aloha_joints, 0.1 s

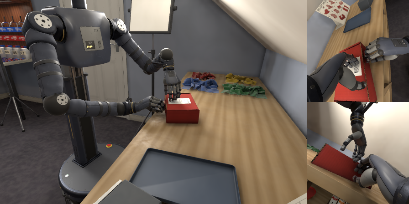R joints 33 18 -93 87 -80 -59 124, 483 94 794, 75 47 -47, 45 17 88, 13, tips 15 33 124, 21 60 125, 4 61 125, -12 62 122, -28 64 109. L joints 25 32 -28 113 44 -85 -2, 489 153 849, -7 7 -100, -75 65 10, 63, tips 15 -8 125, 21 -85 125, 4 -87 126, -13 -86 122, -28 -88 109. Torso joints 682. Base. Camera 885 -629 1177, -49 78 -39, 85 53 0
[0.434, 0.552, -0.488, 1.974, 0.760, -1.478, -0.027, 0.66, 0.015, -0.008, 0.125, 0.021, -0.085, 0.125, 0.004, -0.087, 0.126, -0.013, -0.086, 0.122, -0.028, -0.088, 0.109, 0.571, 0.315, -1.626, 1.513, -1.398, -1.024, 2.173, 0.13, 0.015, 0.033, 0.124, 0.021, 0.060, 0.125, 0.004, 0.061, 0.125, -0.012, 0.062, 0.122, -0.028, 0.064, 0.109, 0.682, 0.000, 0.000, 0.000]

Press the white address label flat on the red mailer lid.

[0.448, 0.552, -0.491, 1.964, 0.780, -1.506, -0.028, 0.65, 0.015, -0.008, 0.125, 0.021, -0.086, 0.125, 0.006, -0.085, 0.127, -0.013, -0.086, 0.122, -0.028, -0.088, 0.109, 0.571, 0.317, -1.625, 1.517, -1.396, -1.023, 2.170, 0.15, 0.015, 0.033, 0.124, 0.021, 0.064, 0.126, 0.004, 0.061, 0.125, -0.012, 0.062, 0.122, -0.028, 0.064, 0.109, 0.682, 0.000, 0.000, 0.000]
